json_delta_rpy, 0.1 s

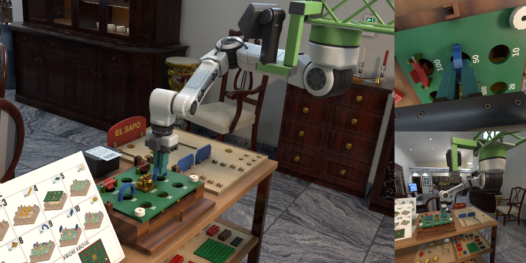R 738 245 118, 0 0 -100, -100 0 0, 11. Base. Camera -2 1268 720, 48 -80 -35, -84 -54 8

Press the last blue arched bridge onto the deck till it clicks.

{"arm": {"position": {"x": -0.1, "y": 0.1, "z": -3.2}, "grip": 0.00}}
